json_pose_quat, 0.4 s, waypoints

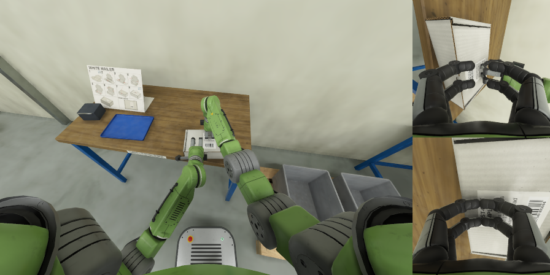R 646 -20 77, 14 0 -99, -99 0 -14, 0, tips 18 -8 130, 18 5 130, -18 7 129, -18 -7 130. L 516 44 138, 87 0 -50, 50 0 87, 20, tips 19 18 131, 18 -18 131, -18 -18 131, -18 18 131. Base. Head 0 52. Camera 108 1 731, 62 0 -79, 0 -100 0
{"right": {"position": [0.646, -0.020, 0.077], "rotation": [0.049, -0.705, 0.706, -0.050], "gripper": 0.000, "thumb": [0.018, -0.008, 0.130], "index": [0.018, 0.005, 0.130], "middle": [-0.018, 0.007, 0.129], "ring": [-0.018, -0.007, 0.130]}, "left": {"position": [0.516, 0.044, 0.138], "rotation": [0.355, 0.613, 0.611, 0.353], "gripper": 0.020, "thumb": [0.019, 0.018, 0.131], "index": [0.018, -0.018, 0.131], "middle": [-0.018, -0.018, 0.131], "ring": [-0.018, 0.018, 0.131]}, "base": [0.000, 0.000, 0.000], "head": [0.000, 0.907]}

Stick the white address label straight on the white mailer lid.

{"right": {"position": [0.610, -0.019, 0.077], "thumb": [0.018, -0.006, 0.129], "index": [0.018, 0.002, 0.129], "middle": [-0.018, 0.005, 0.129], "ring": [-0.018, -0.005, 0.129]}, "left": {"position": [0.489, 0.126, 0.158], "rotation": [0.354, 0.612, 0.612, 0.355], "gripper": 0.033, "thumb": [0.019, 0.024, 0.131], "index": [0.018, -0.024, 0.131], "middle": [-0.018, -0.024, 0.131], "ring": [-0.018, 0.024, 0.131]}}
